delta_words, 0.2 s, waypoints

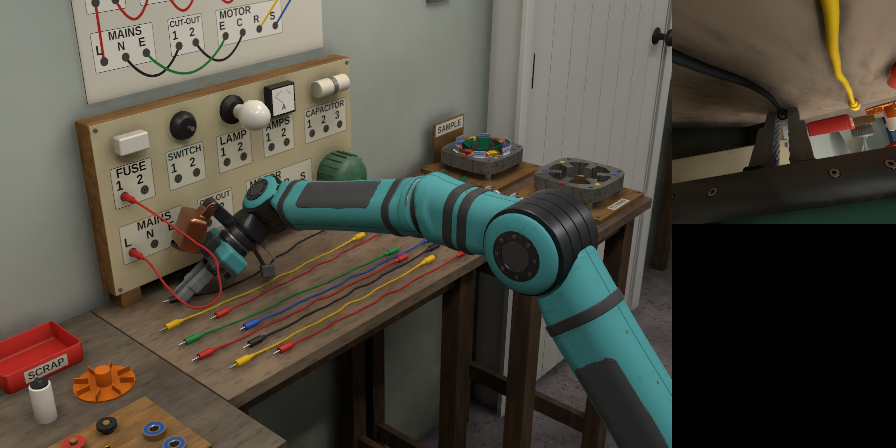R -294 707 1280, -73 61 -32, 40 0 -92, 10. Base. Camera 723, -1 41 91, 100 3 0

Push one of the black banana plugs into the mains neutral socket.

R up 4 tipaway 0 close 10 B500500500
